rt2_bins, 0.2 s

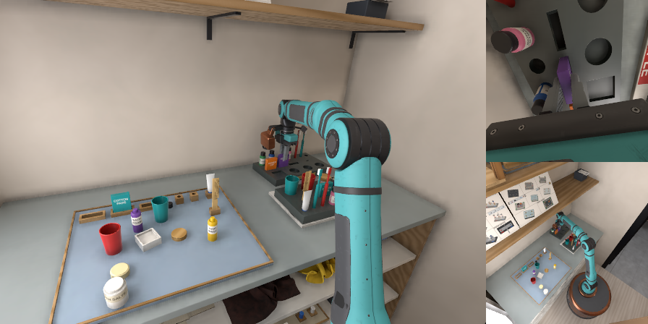R 822 -264 82, 0 -1 -100, -100 -7 0, 14. Camera -88 405 557, 81 -41 -42, -43 -90 5

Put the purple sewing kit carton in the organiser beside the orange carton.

0 128 127 125 129 129 128 226
